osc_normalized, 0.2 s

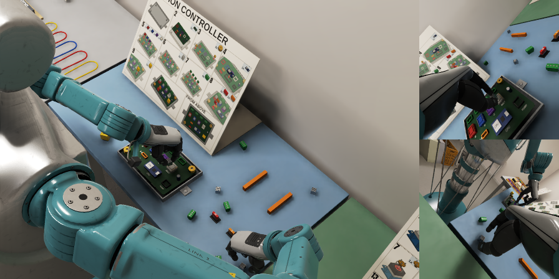R 347 -318 833, 0 3 -100, -19 98 3, 18, tips 15 24 124, 15 70 125, 6 44 74. L 386 5 857, 2 -1 -100, -98 21 -3, 0, tips 15 -36 124, 16 -57 125, 7 -44 63. Base. Camera -57 -648 1917, 42 47 -78, 76 -65 1

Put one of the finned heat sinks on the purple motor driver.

[-0.002, 0.001, -0.002, 0.000, 0.000, 0.000, 0.63, 0.000, 0.000, 0.000, 0.000, 0.000, 0.000, 0.000, 0.000, 0.000, 0.031, 0.142, -0.002, 0.002, -0.002, 0.214, 1.00, 0.000, 0.000, 0.000, 0.000, 0.000, 0.000, 0.000, 0.000, 0.000, 0.000, 0.000, 0.000]
